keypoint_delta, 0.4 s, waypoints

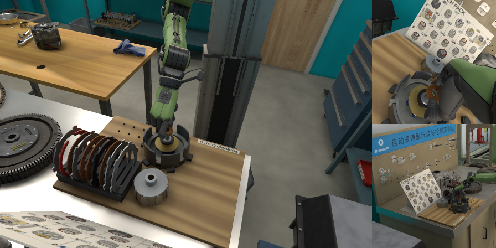R -25 505 529, 0 100 0, -29 0 -96, 20, tips 17 22 107, 17 70 108, 6 45 63, -10 43 56. Base. Camera 617, 5 66 75, 100 -7 0

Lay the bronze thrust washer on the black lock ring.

R493508503513500479518500510t500508497i501491497m500500500r500500501 B500500500
